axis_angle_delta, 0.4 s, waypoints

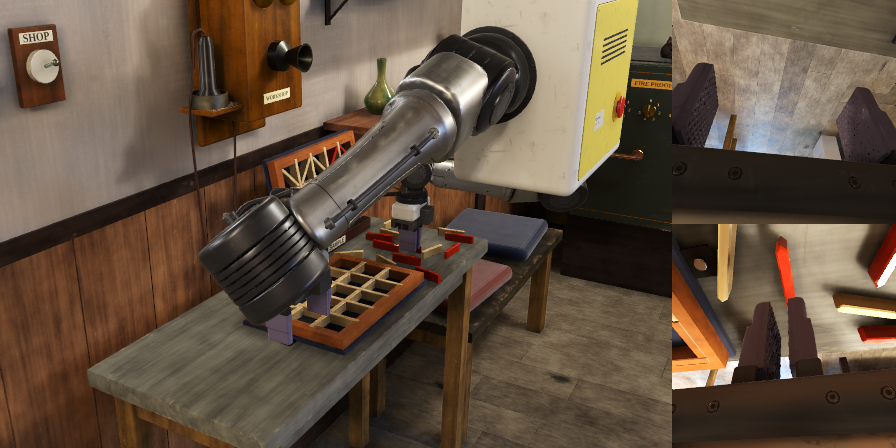R 347 -258 52, 1 0 -100, 4 -100 0, 11. L 260 299 139, -1 -1 -100, 1 -100 1, 94. Camera -315 1119 668, 49 -80 -35, -85 -53 -1

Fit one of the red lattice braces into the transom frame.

right position: -0.1 -0.5 -0.4; rotation: -0.45 0.09 -0.89 1.0
left position: 0.0 0.1 0.0; rotation: 0.97 -0.25 0.02 0.1
